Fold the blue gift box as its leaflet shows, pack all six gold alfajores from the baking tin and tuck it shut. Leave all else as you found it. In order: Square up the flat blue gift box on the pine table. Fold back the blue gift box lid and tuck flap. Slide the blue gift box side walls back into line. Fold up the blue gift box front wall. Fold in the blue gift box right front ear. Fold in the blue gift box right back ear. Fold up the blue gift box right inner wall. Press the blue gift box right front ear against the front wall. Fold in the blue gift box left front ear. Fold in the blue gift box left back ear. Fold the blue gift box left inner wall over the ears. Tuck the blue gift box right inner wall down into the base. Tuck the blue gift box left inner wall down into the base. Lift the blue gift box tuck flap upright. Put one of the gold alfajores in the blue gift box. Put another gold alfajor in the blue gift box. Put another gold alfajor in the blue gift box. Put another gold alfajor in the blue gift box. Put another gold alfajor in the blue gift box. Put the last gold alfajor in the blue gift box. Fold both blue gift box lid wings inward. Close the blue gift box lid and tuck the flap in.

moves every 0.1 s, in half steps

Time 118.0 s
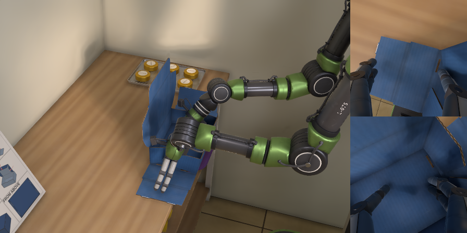C536 R519764595471591530564495576079t500452646i512548647m488548647e631703601 L502762542464593498511506599126t500573646i512427646m488427647e600704503

L490510574508514548500t500502500
Rt500492500 L478510564507510537500
L474510549505508526500t500502499
Rt500491499m500495501 L478508534
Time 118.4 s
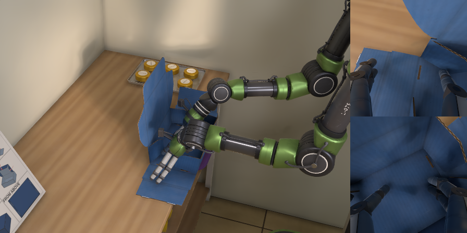C536 R519764595471591530564495576079t500451646i512548647m488547647e631703601 L498762552445584504516506599126t500574646i512427646m488427647e606705503

hold
L492504509
Rm500496502 L495502504501500502500
hold
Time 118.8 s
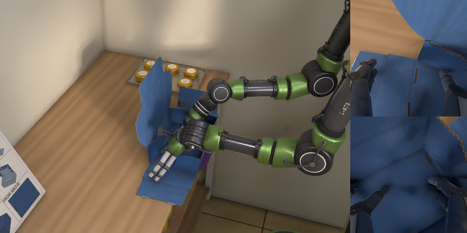C536 R519764595471591531564495576079t500451645i512548647m488547646e631703601 L497763554444583504516506598126t500575645i512427646m488427647e605705504

Rt500492500
hold
Rm500497502
L498502497499500498500t500496500i500504500m500503500
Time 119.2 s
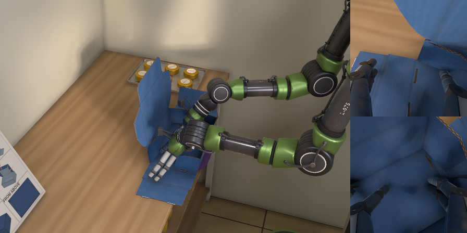C536 R519764595471591531564495576079t500451645i512548647m488547646e631703601 L497763554443582505516506598126t500575645i512427646m488427647e605705504

L513500470498496484500t500488500i500512500m500512500
L526496438495490466500t500487500i500512500
Rt500491501 L521486415493486453500t500488500i500511500m500511500
Rm500498502 L508476407492484449500t500488500i500511500m500511500
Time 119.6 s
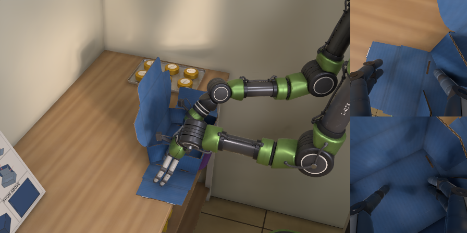C536 R519764595471591531564495576079t500451645i512548647m488547647e631703601 L501761544459591500512505599104t500561645i512440647m488440647e605705503

L511468410491488467500t500488500i500512500m500511500
Rt500491500 L525470417491494494500t500488500i500512500m500511500
L549482419493500520500t500488500i500512500m500511500
L567496418495504534500t500488500i500512500m500511500
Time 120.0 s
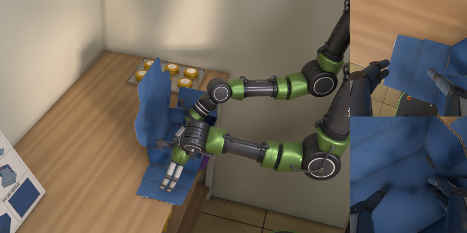C536 R519764595471591530564495576079t500452646i512548647m488548647e631703601 L507757529461592495509509599076t500547646i512454647m488453647e608705500

Rt500490499m500498501 L575508413497506540500t500495500i500505500m500511500
L577516409499506538500t500495500i500505500m500504500
L569524412498504534500t500499500i500501500m500500499
L561532420498502531500t500495500i500504500m500502500
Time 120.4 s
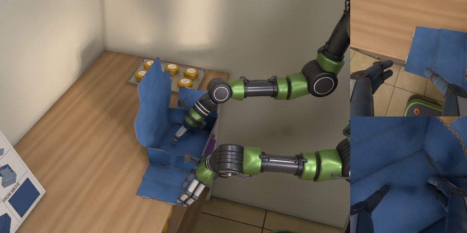C536 R519764595471591531564495576079t500451646i512548647m488547647e631703601 L519759514442582496510512599065t500541646i512460647m488459647e633705498

L543542444498500524500t500498500i500502500
L522552466497500520500t500495500i500504500m500504500
Rm500499501 L505558484498498514500t500500499i500501500m500502500
L495562494497498512500t500501500
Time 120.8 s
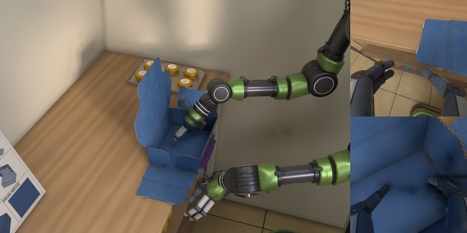C536 R519764595471591531564495576079t500451646i512548647m488547646e631703601 L524767508433574496509514599058t500538645i512462647m488462647e642703500

L494546499t500502500
L496526501
Rm500499501
hold
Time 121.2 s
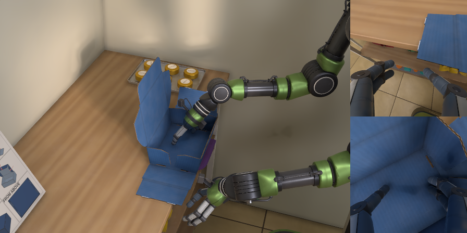C536 R519764595470591530564495576079t500451645i512548647m488548646e631703601 L523771507431572495508515599060t500539645i512462647m488462647e642704500

Rm500500502
hold
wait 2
L495504504
hold
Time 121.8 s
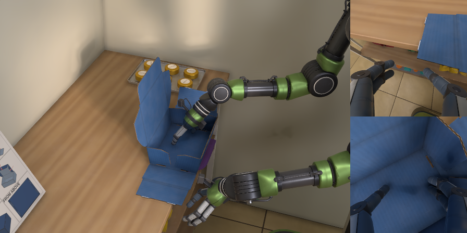C536 R519764595471591531564495576080t500451645i512548647m488548646e631703601 L523771507431572495508515599060t500539645i512462647m488462647e642704500

L494504502
hold
Rt500490499 L496502501
hold
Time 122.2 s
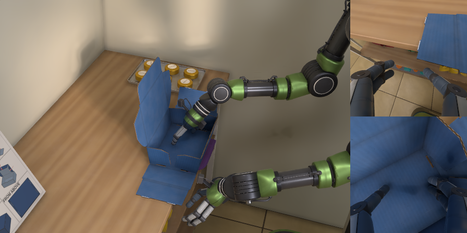C536 R519764595471591531564495576080t500450645i512548647m488548646e631703601 L523771508431572495508515599060t500539645i512462647m488462647e641704500

Rm500501502
Rt500492500 L488504504501500502500
L472506509500502507500
Rt500493500 L462494509502502509500
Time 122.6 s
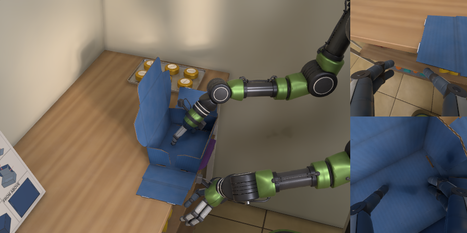C536 R519764595471591531565495576082t500449645i512548647m488548647e631703601 L520772508430571495508515599060t500539645i512462647m488462647e640704499

L466466505503502508500
Rt500494500 L477436502
Rm500500501 L488414507504502499500
L493406518508504497500
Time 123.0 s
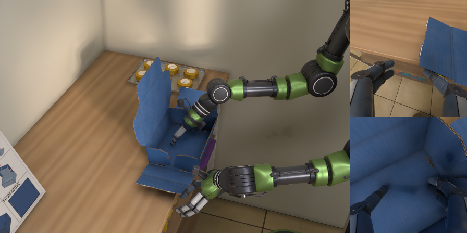C536 R518764595471591531565495576082t500449645i512548647m488548647e631703601 L518761509428570498509513599060t500540645i512462647m488462647e640704499

Rt500495500 L497406530514506495500t500499500
Rt500496500 L500414540522506496500
L501426552532506496500
L502440560541506495500
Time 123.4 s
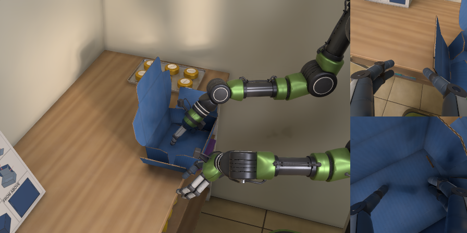C536 R518764595471591531565495575082t500448645i512548647m488548646e631703601 L518747516430571510514499599059t500538645i512462647m488462647e640704499

Rt500497501 L501454569544508492500
Rt500498501 L501466579547508493500
L500478587547508493500t500501500
Rt500499500 L501490596546508491500
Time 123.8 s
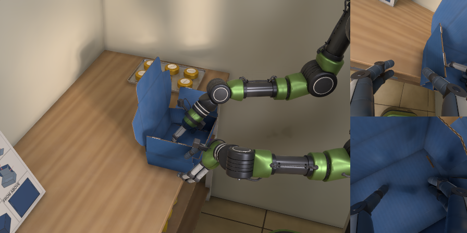C536 R518764595471591531565495575082t500449646i512548647m488548646e631703601 L519742530434568532518473595059t500538645i512462647m488462647e639704499

L501498599542510489500
L500506597532512486500t500502501
Rt500500501 L498516591519516481500
L494524579503518478500
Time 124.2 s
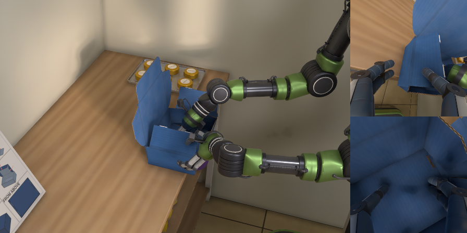C536 R518764595471590531566495575082t500449646i512548647m488549646e631703601 L520743546443567548521455587058t500537646i512462647m488462647e634705497

Rm500499502 L490534564489520478500t500503500
Rt500501500 L480534544483518480500t500504500
L469524518484516485500t500504500
L458514494489512488500t500503500
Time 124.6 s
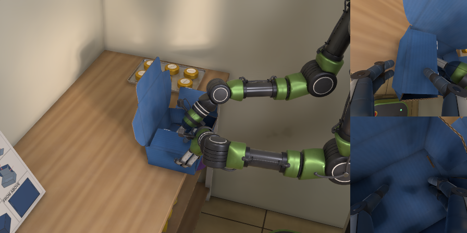C536 R518764595471591531566495575082t500449645i512548647m488549646e631703601 L517747552455576548526460588061t500541646i512462647m488462647e623706498

Rm500498502 L455508476494508492500
L461508464498504494500
Rt500502500 L469512458t500498500
Rm500497502 L480514463
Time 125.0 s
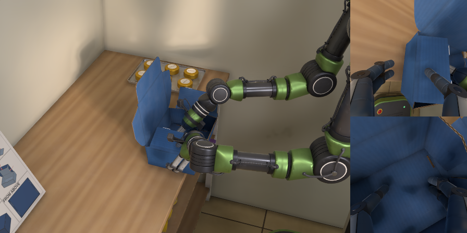C536 R518764595471591531566495575082t500450645i512548647m488549646e630703601 L511748546459577549527459587063t500542646i512462647m488462647e615706498

L488518474t500497500
Rt500502501 L495520486t500496500
L499522498
Rt500503501m500496502 L500522503t500497500
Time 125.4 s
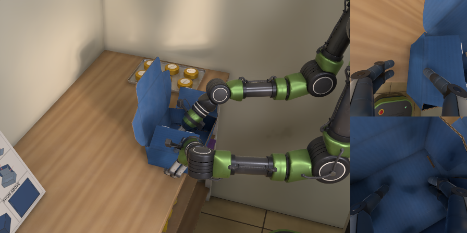C536 R518764595471591531566495575082t500450645i512548647m488550647e630703601 L510751543459577549527459587060t500539645i512462647m488462647e613706498

L501526504
L501528504
Rm500495502 L500532507t500497500
L500532507t500495501
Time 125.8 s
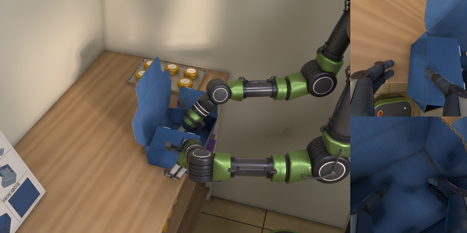C536 R518764595471590531566495575082t500450645i512548647m488549647e630703601 L510752543459576550527457586064t500544645i512462647m488462647e613706498

Rt500504501 Lt500493501
Lt500491501
Lt500489500
Rm500494501 Lt500488500
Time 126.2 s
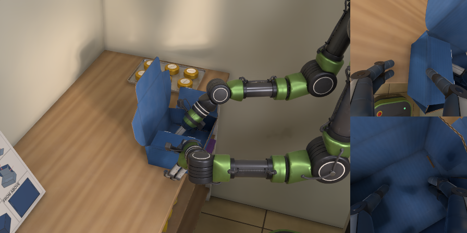C536 R518764595471590531565495575081t500450646i512548647m488549647e630703601 L510753543459576551527457586066t500545645i512462647m488462647e612706498

Rt500505501 Lt500486500
Lt500486500
Lt500485500
Lt500484500
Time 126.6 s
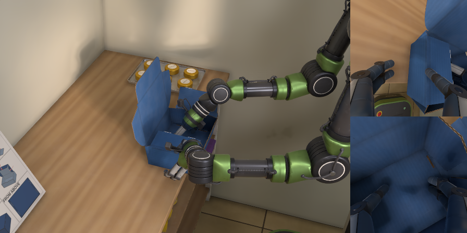C536 R518764595471590531565495576082t500449646i512548647m488549646e630703601 L510753543459576551527457586064t500544645i512462647m488462647e612706498

Rt500506500 L499510508492502499500t500483500
L497494512
Rt500507500m500494502 L499486523490502500500t500483499
Rm500493502 L505482534491502502500
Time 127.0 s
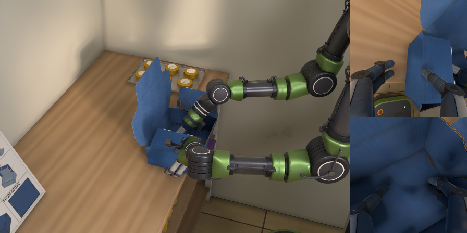C536 R518764595471590531565495575081t500450645i512548647m488549646e630703601 L510750545460577550528458586053t500532645i512462647m488462647e612706498

L510484544492500503500
L515488551494500505500t500498500
Rt500506501m500491502 L518498551492500503500t500506501
Rt500506501 L520508547490500503500t500514503
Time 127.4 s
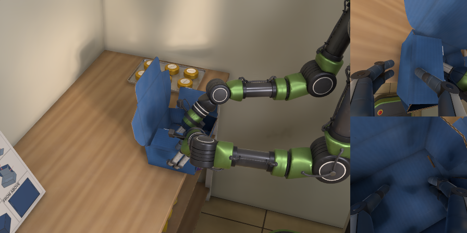C536 R518764595471590531565495575081t500451645i512548647m488550647e630703601 L512748552459578547529462588044t500524644i512462647m488462647e615706499

L517520540487500502500t500516502
Rm500490501 L511524529484502502500t500514501
Rm500490501 L508528521482502499500t500513501
L506534518480502497500t500512501
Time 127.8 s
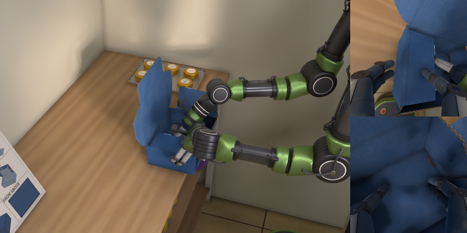C536 R518764595471590531565495576081t500450645i512548647m488550647e630703601 L514750556459581542530469590059t500538645i512462647m488462647e616706499

Rm500489501 L503530515483502497500t500509501
L503526510
Rt500507501
Rm500489501 Lt500499501
Rt500508501 Lt500497502
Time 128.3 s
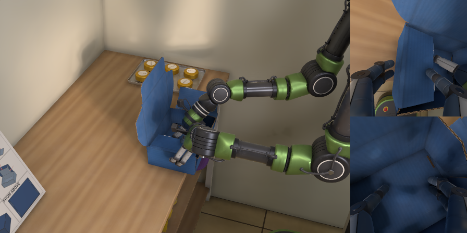C536 R518764595471590531565495576081t500450646i512548647m488549646e630703601 L514751557459583539530472591066t500545645i512462647m488462647e615706499

Rm500488501 Lt500496502
R511518504t500509500i500495500m500489500 Lt500495502
R512476503t500512500m500488500 Lt500495501
R516430505500496497500t500511500i500495500 Lt500494501
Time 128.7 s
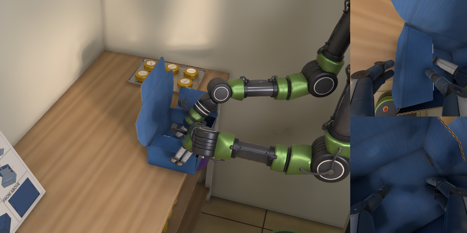C536 R520763595472591531564494576068t500457646i512544647m488541646e631703601 L514751557460583540531471591064t500543646i512462647m488462647e615706499

R519386509501492504500t500505500i500495500m500495500 Lt500493500
R533370515502486509500t500502500i500495500 Lt500493500
R552376526501476514500t500503500i500498500m500498500 Lt500492500
R563384538500470517500t500512498i500493499m500491499 Lt500492500
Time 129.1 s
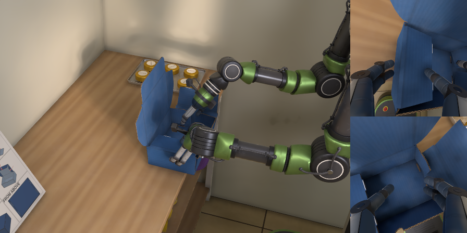C536 R525742598464589528557498582060t500462646i512540647m488538646e639705602 L514751557460583540531471591063t500542646i512462647m488462647e615706499

R568396552500466520500t500500499i500498500m500500501 Lt500492500
R564414567498468521500t500497500m500502500 Lt500491500
R558440589497476520500t500494501 Lt500491500
R552466608495482516500 Lt500491500
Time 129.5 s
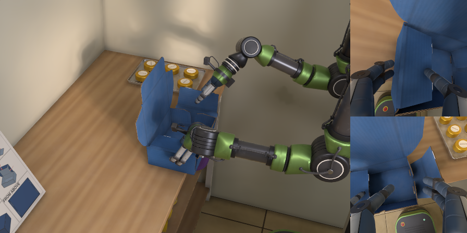C536 R536728610449584519542505591059t500461645i512538646m488538647e652706603 L514751557460583540531471591062t500542645i512462647m488462647e615706499

R549486623493488515500 Lt500490500
R546498630492490513500
R546502633492492513500 Lt500489500
R544512627491494512500
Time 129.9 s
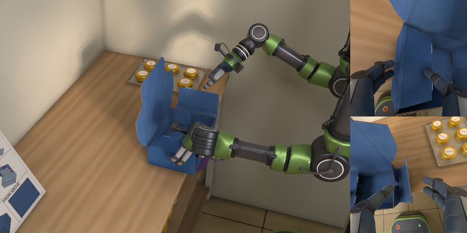C536 R544727632441580511535513593060t500461646i512538646m488538646e656706602 L514751557460583540531471591062t500541645i512462647m488462647e615706499

R539528610488496511500 Lt500489500
R529550586489498508500 Lt500488500
R518570554488500507500
R506582525491500504500 Lt500488500
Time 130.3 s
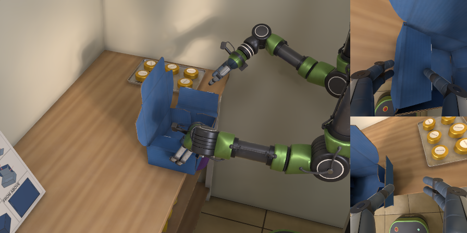C536 R548735645437577504533522592060t500461646i512538646m488538646e654706603 L514751558460583540531471591061t500540646i512462647m488462647e615706499

R497582492
R488566467 Lt500488500
R482536441503500498500
R478506429
